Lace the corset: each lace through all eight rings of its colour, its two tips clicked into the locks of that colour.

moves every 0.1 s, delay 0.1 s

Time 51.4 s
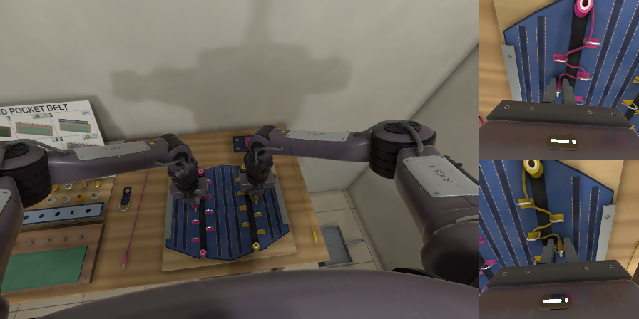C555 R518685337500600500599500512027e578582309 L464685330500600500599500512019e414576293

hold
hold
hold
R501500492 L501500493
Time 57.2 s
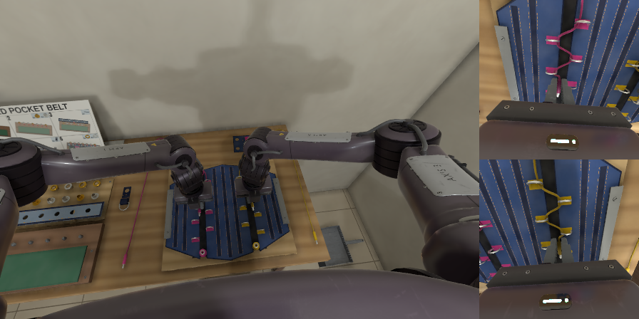C555 R513679330500600500599500513008e579581310 L470679324500600500599500512008e412575293

R482499517 L514499521e522498510
R488505509 L510505511501500500500e516503506
R494511501 L505511502e510507502
R498513498 L502514498e507508500
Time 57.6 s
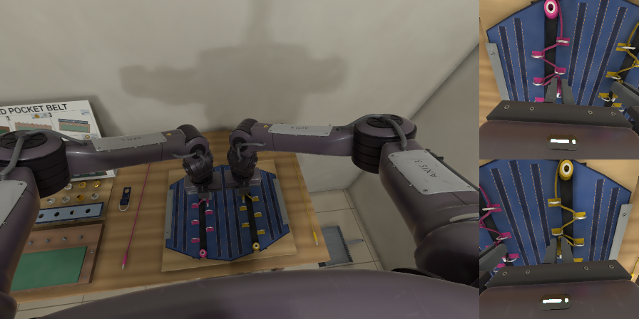C555 R506680335500600500599500512008e569580311 L476680331500600500599500512008e421574296

R500512497 L501512496
R501510494 L500509495
R502505484 L501505486
R504501475 L502502476
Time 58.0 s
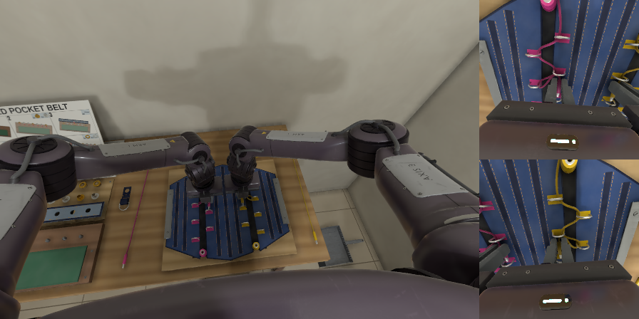C555 R506685332500600500599500512008e569583310 L476685328500600500599500512008e422577295

R503499480 L502499480
R501499491
hold
L500500499499500500500
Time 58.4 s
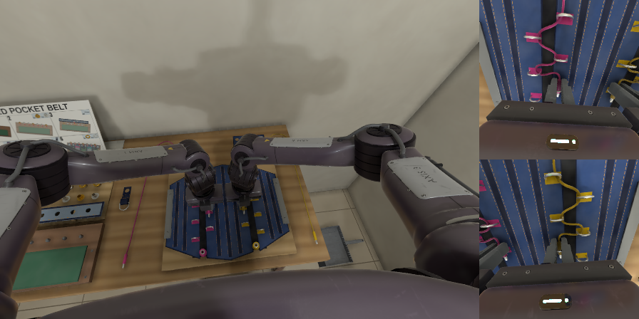C555 R507685328500600500599500513008e571584310 L477685324500600501599500512008e420578295

hold
hold
R501498498
R501498498
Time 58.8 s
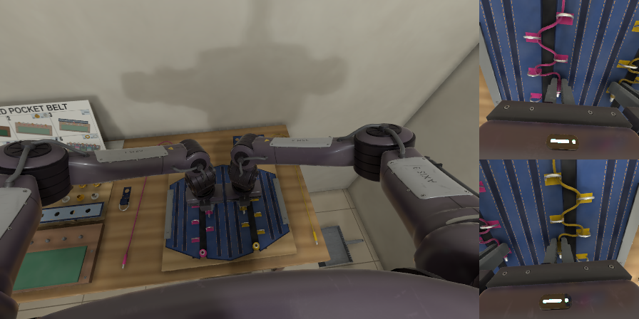C555 R507685328500600500599500513008e571584310 L477685324500600500599500512008e420578295

hold
hold
R500499499500500500526 L500499499500500500526
hold
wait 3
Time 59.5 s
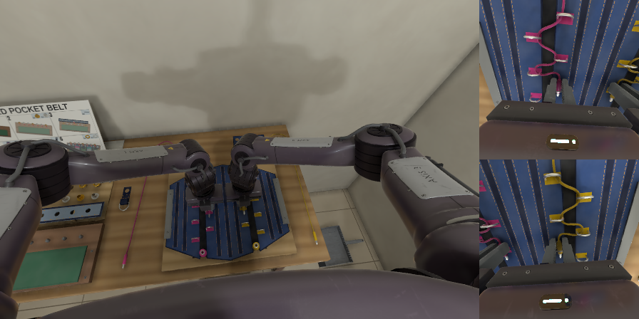C555 R507685328500600500599500512019e571584310 L477685324500600500599500512018e420578295

hold
R501500498 L500500498
R502501487 L502501488
R503503476 L503503476
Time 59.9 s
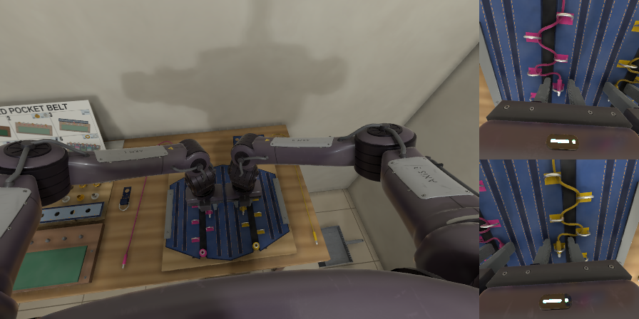C555 R507685327500600500599500513034e571584310 L477685324500600500599500512034e420578295

R503502480 L502502480
L501500492
R500499499
hold
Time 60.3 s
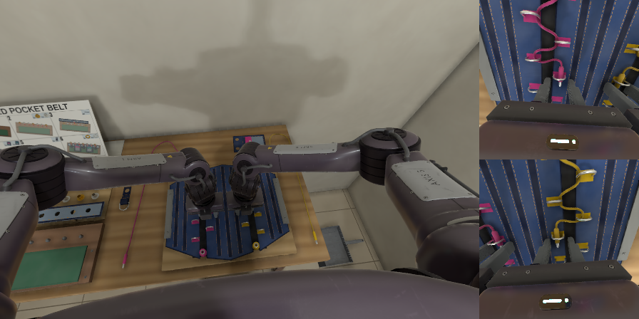C555 R508686321500600500599500512034e574586309 L478686318500600500599500512034e418580294

hold
hold
hold
hold
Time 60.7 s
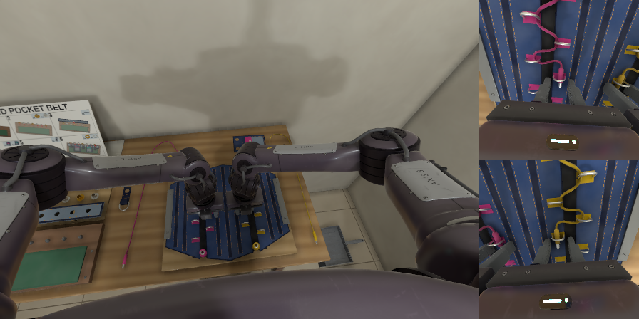C555 R508686321500600500599500512034e574586309 L478686317500600500599500512034e418580293

L500499499
hold
hold
R500499499500500500466 L500499499500500500466
